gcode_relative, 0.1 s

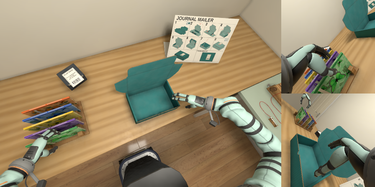R 429 -274 191, 31 30 -90, 64 64 43, 81, tips 12 -10 103, 18 88 105, 4 89 105. L 461 302 200, 17 -25 -95, -90 36 -26, 44, tips 12 -11 104, 18 -68 105, 4 -68 105. Base. Camera 344 30 774, 31 -21 -93, -37 -93 9

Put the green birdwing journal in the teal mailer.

T2 G91 G1 X5.1 Y5.0 Z1.3 A-0.3 B2.1 C3.1 S43.8
